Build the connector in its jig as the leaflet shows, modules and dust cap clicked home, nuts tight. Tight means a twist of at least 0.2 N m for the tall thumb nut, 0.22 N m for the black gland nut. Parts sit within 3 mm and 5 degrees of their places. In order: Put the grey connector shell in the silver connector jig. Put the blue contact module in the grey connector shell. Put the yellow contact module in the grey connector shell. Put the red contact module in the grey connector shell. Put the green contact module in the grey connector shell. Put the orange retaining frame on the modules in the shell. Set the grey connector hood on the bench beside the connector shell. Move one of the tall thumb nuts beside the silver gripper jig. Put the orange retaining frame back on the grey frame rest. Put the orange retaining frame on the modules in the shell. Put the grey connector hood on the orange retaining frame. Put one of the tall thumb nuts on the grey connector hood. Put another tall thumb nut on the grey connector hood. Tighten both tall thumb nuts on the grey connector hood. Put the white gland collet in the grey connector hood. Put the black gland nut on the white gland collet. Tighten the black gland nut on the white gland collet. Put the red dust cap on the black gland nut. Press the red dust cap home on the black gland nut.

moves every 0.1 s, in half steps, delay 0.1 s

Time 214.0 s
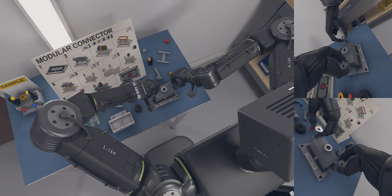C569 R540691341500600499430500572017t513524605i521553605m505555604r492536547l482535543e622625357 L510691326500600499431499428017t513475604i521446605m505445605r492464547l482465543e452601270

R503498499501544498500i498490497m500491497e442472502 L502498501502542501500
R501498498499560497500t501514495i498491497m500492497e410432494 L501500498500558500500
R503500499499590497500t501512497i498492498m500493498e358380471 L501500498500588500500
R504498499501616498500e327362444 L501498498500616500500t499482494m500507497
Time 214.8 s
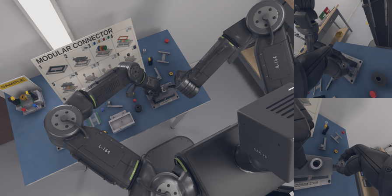C569 R540691341500600499520501598017t513525604i520553605m505555605r492536547l482535543e585599348 L510691327500600500401500513017t514475604i521446605m504445605r492464547l482465543e448624275

R504500499500440500500t499499500i500502500m500502500e520472492 L505500497499442502500t500502500m500499500
R505500497500394500500t500499500i500503500m500503500e561482514 L503498497499396502500t500502500i500498500m500498500
R503498497500370500500t499499499i500503500m500504500e594496527 L503498499501374503500t500502500i500498500m500497500
R504498495500374500500t499497499i500505500m500504500r500500502l500500501e621522542 L502498501503378499500t500503500i500497500m500497500
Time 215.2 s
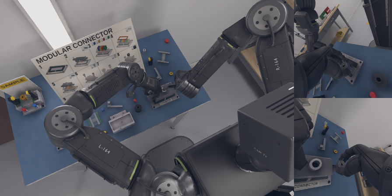C569 R540691341500600500503500600023t513521605i520555606m505558605r492536547l482535543e584593345 L510691327499600500400499495022t515478604i521444605m504444605r492464547l482465543e447622272

R503498497500394500500m500501500r500499503l501499504e623540542 L504496501503400497500t500502500m500497500
R505498497501416503500t500497500r500498506e614550537 L505496497501422496500m500499500e532410504
R503498499501428503500l500499502e603550527 L506496494499434497500t500501500i500498500m500499500r500500501l500500501e509470499
R501498498499426502500r500500503l500500501e603552521 L505498491499432497500t499501500i499498500m501499500r500503503l501502502e476542482
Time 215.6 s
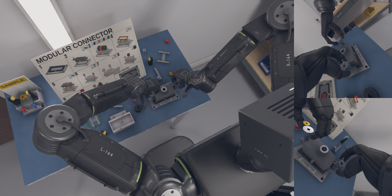C569 R540691341501600500443501582029t512518604i520560606m505561605r492535550l482534546e603598351 L510691328499600500422499437027t515481604i521441605m504440605r492464547l482465543e449606269

R499498497499404502500r500500502l500500501e612554511 L501498496500408500500t498501500r500502505l500502504
R501498498499390502500r500500502e602542502 L497496503504392501500r500501503l500501503
R502498501501400504500l500500501e573524496 L498494508506402500500r500500502l500500502
R501496503501422504500l500500501e533500494 L501494504506422500500r500500502l500500501
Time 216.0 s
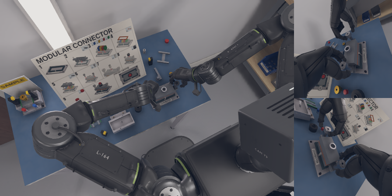C569 R540691341502600499410503543030t512518604i520560606m505560605r492534554l482534548e620606354 L510692326499600497460497408030t513481604i520439606m505439605r492466551l482467547e445615267

R500496500501438504500r500500501l500500501e502480492 L502496501504438499500r500501502l500500501
R499498497499444502500l500500501e471450486 L501500498502446501500r500500502l500500501e517510537
R499498497499448502500e452444484 L501500498502448501500r500500502l501500501
R497498501501452503500l500500501 L501500498500452500500l501500501
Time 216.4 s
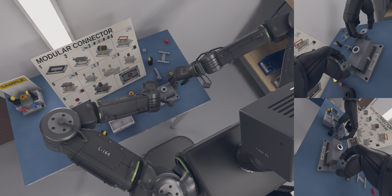C569 R541691341501600500400501502030t512518604i520560606m505560605r492534555l482533549e623603352 L510691327500600500501500400030t513482604i520439606m505439605r492467554l482467548e447620272

R497496503501456503500l501499501e508524509 L501498498500454500500l500500501e527492540
R498498499501456503500 L501498498499456502500l500500502e531478542
R501498496499456502500e551600525 L503498499499458502500e538470544
R505498497499454502500 L503500499499458502500e539468542
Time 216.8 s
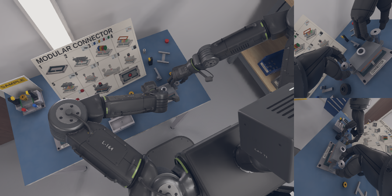C569 R540691341501600500403501475030t512518604i520560606m505560605r492534556l482533550e621603352 L510691327501600500529500404030t513482604i520439606m505439605r492467555l482467549e451619278

R504498499500454500500 L503498499500458500500e541466541
R503500499500436500500 L501500498500440500500e574438558
R499500497500408500500i499498499 L501498498500410500500i500501500e615408573
R499500497500382500500t500504500i499494499m500496500 L499500497499384502500t500496500i500506500m500505500e642402576
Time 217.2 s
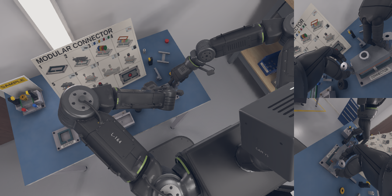C569 R541691341501600500415501448030t512518604i520560606m505560605r492534556l482533550e626616355 L511691327501600500553500415030t513482604i520439606m505439605r492467555l482467550e459613286

R501498498497368501500i500494500 L500498500499370502500e641420563
R501498496497390501500t500504500i500496500m500496500 L501496498499392502500t500496500i500506500m500505500e610450542
R499498496497432501500t500504500i500501500m500501500 L501496496499434502500t500497500m500504500
Rm500501500 Lt500497500m500501500
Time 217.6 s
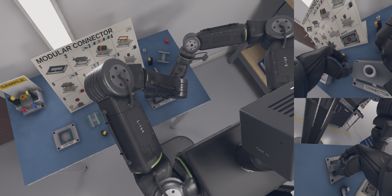C569 R541691341500600500467500405023t512521604i520556606m505558605r492534556l482533550e615625358 L510691327501600500595499468022t513478604i520445606m505443605r492467555l482467550e480599297

Rt500499500i500499500m500499500 Li499503499m500503499
Rt501506498i499494499m500495499r500500499l500500499 L501498496t501490497i499507498m499506497r500499499l500500498
Rt501514496i499491498m500492497r500500497l500500498 Lt502483495i498510497m499510496r500500497
R499498497503510499500t502518494i499490497m499491496 L501498498500510500500t502482494i498510497l501500498e505490497
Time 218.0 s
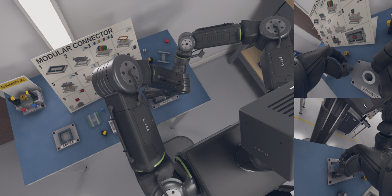C569 R541691341500600499480499402020t513523604i520555605m505557605r492534555l482533550e612625359 L510691327500600500598500480019t513477604i520446606m505444606r492466555l482467550e484597298

R499498497503550499500m499492497l501500498 L499498497500548500500t502482494i498511496m500511496r500500498l501500498e501476485
R499498497502594501500t501517495r500500498l501500498 L499498497500590500500r500500498
R501498496500624500500r500500498 L499498496500620500500i499510497r500500498l500500498e430492456
R501498498499630502500r500500498l500500498 L501496496500628500500t500482494r500500498l500500498e407508444
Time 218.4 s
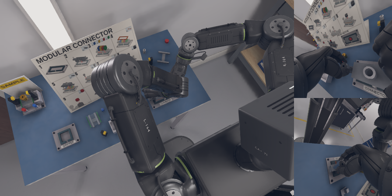C569 R540691341501600501457501410017t513525604i520553605m505555604r492534552l483533547e617624358 L510691327500600500591500458017t514476604i520448605m505446605r492466552l483467547e483594296

R499498497499616502500m500491497r500500498l500500498 L501498496500614500500e401520442
R499498497499596504500 L499498497503594499500t499482494r500500498l500500498e405530442
R501498498499582502500r500500498l500501498e493420483 L499498497503580499500e406542440
R501498498499576502500 L499498497503574499500t498484495i498509497m500509497r499499498l500499498e409550437
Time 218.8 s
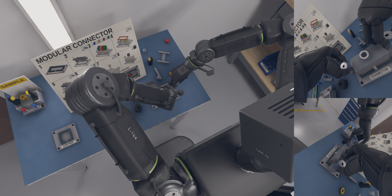C569 R540691341501600501409501458017t513525604i520553605m505555605r492534550l483533545e626614355 L510691327500600499544500410017t514476604i521448605m505446605r492466550l482467545e468596287

R502498494498572499500 L499498497500572500500e415552432
R502498494497570501500r499501499l500501499 L499498497500572500500t498485495m500508497e429550435
R501498498499572502500 L498498499500570500500t498486496i498508498r500499499l500499499e440544438
R502498501502586501500 L501498498501582498500e448536439
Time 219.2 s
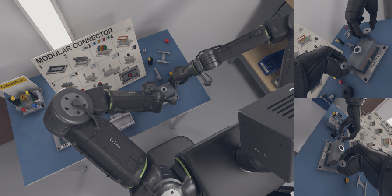C569 R540691341501600499400501500017t512526604i520553605m505556605r492534549l482534543e626609353 L510691327500600499502499400017t514476604i520448605m506445605r491466548l482466543e455604277

R502498501502606501500 L499500496499602497500t498487496r500499499e466516449
R500498500502608501500t502515495i498491497r500501499l500501500 L499498497501604498500i499507497m500507497r500499499
R500498500503588503500 L500498500503584497500t499490497i499507498e529440507
R502498501503564503500 L497498501503560497500r500499500e547428524
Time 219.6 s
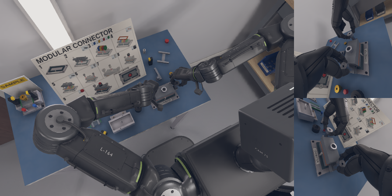C569 R540691341501600499415501552017t513526604i520554605m505556605r491535548l482535543e625619356 L511691326499600498450498413017t513475604i520447606m506444606r492465547l482465543e449607269

R502498501502550501500e458504507 L499498504503544499500t500486495i498508497m499510496e529460520
R502498501500544500500e456488507 L499496504503538499500t501484495i498509497
R503498499501542498500e447478502 L499498502502538501500
R503498499501542498500e446472499 L501498498500540500500t500482494i499509497
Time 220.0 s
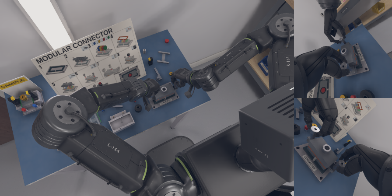C569 R540691341499600500437500578017t514525604i520554605m505556605r491535547l482535543e617621358 L510691327500600500425500433017t513476604i520448605m505445605r492464547l482465543e453600271

R501500496499562497500e411442490 L501500498500562500500t499482494e454616485
R503498499498594499500e361398467 L500498500500594500500
R504498499501620498500e331382443 L500498500499620497500
R504498501503634499500t500514496i499491498m500492497r500501499e336392423 L500496500499630496500t498484495i498508497m500508497
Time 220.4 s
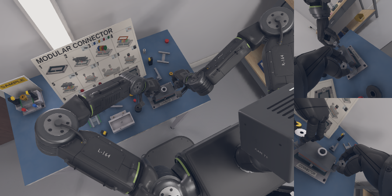C569 R540691341500600499468501595017t513526604i520554605m505556605r491535547l482535543e603612356 L510691327498600500407498463016t514476604i520448605m505446605r492464547l482465543e446616269

R504498499503606497500t500506498i499496499m500496499e378424431 L503496499499604496500t499493498i499504499m500504499
R504498499503560499500t499500500i500501500m500501500r500499500e429452452 Lt500501500i500501500m500501500
R504498499502492501500t500499500r500499500 L504498499500492500500t500502500i500500499m500500499
R506498500500430500500t500499500i500502500m500502500e527472494 L504498499500430500500t500502500i500499499m500499499
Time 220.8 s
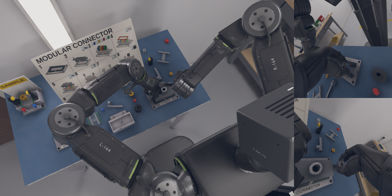C569 R540691341500600500530500595018t513524604i520554605m505556605r492536547l482535543e581597345 L510691327500600500403500523018t515476604i520447606m505445606r492464547l482465543e449626277

R505498497500388500500t500499500i500503500m500503500e569482514 L503498499500390500500t499502500i500498500m500498500
R503498497500368500500t499498499i500504500m500504500e605502532 L500498500500372500500t500504500i500496500m500496500e483428448
R503500497500374500500e628530546 L502498501501380498500t499504500i499493500m500495500r500501504l500500502
R505500497499392502500t499498500m500501500r500500501e631546545 L504496499501398498500t499503500i499494500m500497500r500501503l500501502e523398493
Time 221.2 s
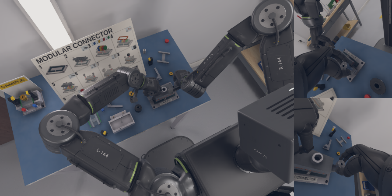C569 R540691341501600500480500598024t514521604i520557605m505559605r492535547l482535543e589593346 L510692327498600500404498473024t514479604i521444605m505442605r492464547l482465543e446620269

R505498497499408502500i500501500r500500503l500500502e625556537 L506496496501416496500i499497500r500502506l500502505e513446494
R503498497499412502500t499498500i500501500r500499503l500498504e622558527 L506496494501420498500t499500500r500500503l500501503e487518483
R499498497501398503500t500499500i500501500r500499505l501498505e625560516 L504498495501404498500i500501500r500499503e473572485
R498498499501386503500t500499500m500501500r500499504e610548504 L499496502503388499500r500500502l501500501
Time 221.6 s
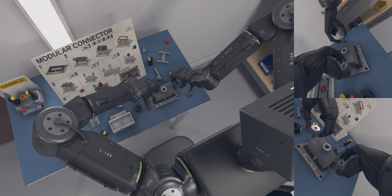C569 R541691341501600499429502571028t513519604i520559605m505560605r492535549l482535545e610601353 L510691327499600499432498426031t513482604i520438605m505439605r492466552l482467547e447610267

R500498500501398504500i500501500r500500504l500500501e577526498 L498494506506398500500l501500501
R502496501501420504500r500500502l500500501e540500494 L500494506506420500500l500500501
R502496501501438504500r500500502l500500501e509482492 L501496503504438499500r500501501l500500501
R499496497499444504500l500499502e477456488 L501500498502446501500l500500501e517510537
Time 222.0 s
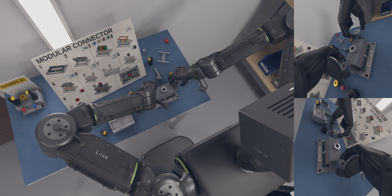C569 R541692341502600500402502520030t513518604i520560605m505561605r492534554l482533548e623606353 L510691327500600499483499401030t513482604i520439605m505439605r492466554l482467548e445621268

R499498497499446502500l500500501e457442484 L499500497500448500500l500500501
R499498502501452503500l500500501 L501500498500452500500r500500501l500500501e524490542
R497498503501456503500e501514504 L501498498500454500500e531480546
R497498501501456503500 L503498499499456502500e535470547
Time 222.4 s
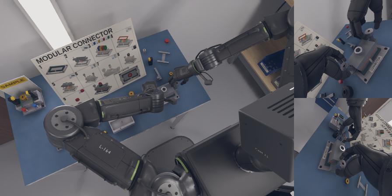C569 R541691341501600499401501488030t513518604i520561605m505561605r492534555l482533550e619599351 L510691327501600500514500401030t513482604i520439605m505439605r492466555l482467549e448622274

R501498496499454502500e551598525 L503498499499458502500e538468546
R503498497499454502500e544598521 L503500499499458502500e540466545
R503498497500456500500 L501498498501458503500e545468544
R501498498500442500500 L501500498500444500500e565446553
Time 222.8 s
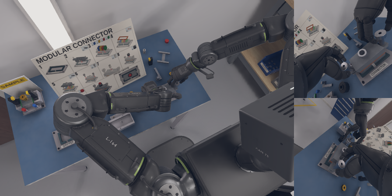C569 R540691341500600500407500463030t513518604i520561605m505561605r492534555l482533550e625611354 L510691327501600500539500408030t513482604i520439605m505439605r492466556l482467550e454617282

R501500498500414500500 L501498498500416500500e605414570
R501500498500386500500t500504500i500496500m500496500 L499500497500388500500t500496500i500505500m500505500e638404574
R501498498499368502500 L498496499499372502500e643416566
R501498496497382501500i500496500m500495500 L501496498499384502500t500496500i500505500m500505500e618440545
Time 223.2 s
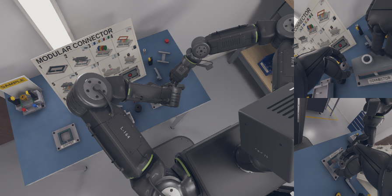C569 R540691341501600501433501426029t513519604i520560605m505560605r492534555l482533550e623622357 L510691327501600500575499433029t513481604i520440605m505440605r492466556l482467550e469605292

R497498495497424501500t500503500i500496500m501500500 L501496496499426502500t500496500i500504500m500504500
R497498495t500503500i500496500m500501500 L501498496499464502500
Rt500503500 L501498496t500499500i500501500m500502500
Rt500504499m500497499 Lt501492498i499504499m500505498r500500498l501500499
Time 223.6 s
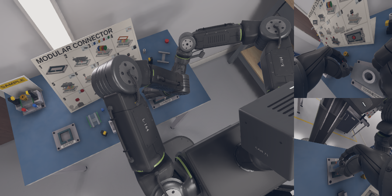C569 R540691341500600499479499402021t513522604i520555605m506558605r492534555l482533550e613626359 L510691327500600500598500479020t513477604i520445605m505444606r492466556l482467550e484597298

Rt500509498i499497499m500494499r500500498l501500498 Lt502484495i499507497m500508496l501500498
R501500498503506499500t500508498 L501498498500506500500t502482494i499509497m500510495r500500497
R501500498503540499500t500509498i499495499m500495499r500500497 L499498497500540500500t502482494i499509497m499511496l500500498e500478487
R501498498503584499500t500511497i499495498m500495498l500500498 L499498497500584500500r500500498l500500498
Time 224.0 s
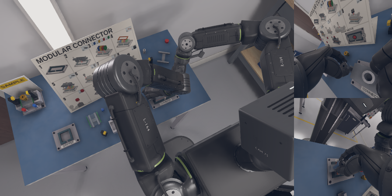C569 R540691341500600499479499402019t513524604i520554605m505556605r492534554l482533549e612626359 L510691327500600500598500479017t513475604i520447605m506445605r492466554l483467548e484598298

R501498498500618500500t501512497i499494498m500494498r500500498e582474487 L501498496500616500500t501483494r500500498e442486460
R501498498499632502500t502514496i499493498m499493498r500500498l500500498 L501498496500628500500r500500498l500500498e408504447
R499498497499620502500t503515495i499493498m499491497r500500498l501501498 L499498496500616500500e403514443
R499498497499600504500t503517494i498491497m499490496r500500498 L499498496500598500500t499483494r500500498l500499498e405526442
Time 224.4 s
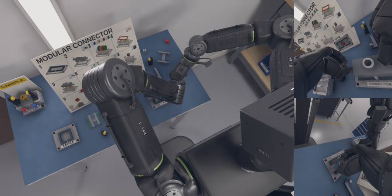C569 R541691341501600501429502429017t512525604i520554605m506556605r492534552l482533547e623621357 L511691327500600500572500430016t515475604i520447605m504446605r492466551l482467546e477595292

R501498498499586504500r500500498l500500498e495420482 L499498496500584500500e406538440
R501498498499576502500r500500498l500500498e486432485 L499498497501578498500t498483494r500500498e408548434
R501498496498572499500t501516495r500501498 L499498497503574499500e413552432
R502498494498570499500 L499498497503572499500e425550433
